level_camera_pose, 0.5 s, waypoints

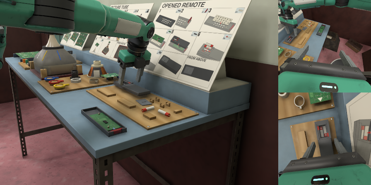R -35 244 935, -20 93 30, 83 0 55, 66. L -402 50 881, 59 58 -57, -71 4 -70, 110. Camera 292, 0 30 95, 100 0 0
R491561484480593530583500555066 L400512470559558443429504430110

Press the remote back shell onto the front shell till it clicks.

R491565484480593529583500556066
